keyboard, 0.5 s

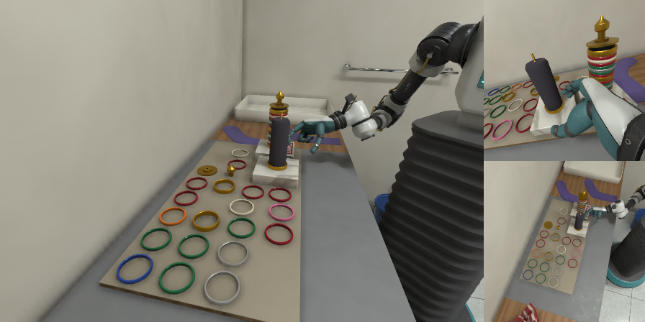R 205 322 761, -51 61 -60, -82 -13 56, 73, tips 15 4 124, 24 91 125, 6 91 126, -10 40 66, -22 39 59. Base. Camera 438, 1 45 89, 100 -2 0

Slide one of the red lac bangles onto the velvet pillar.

> d15 r23 s83 i3 q19 l2
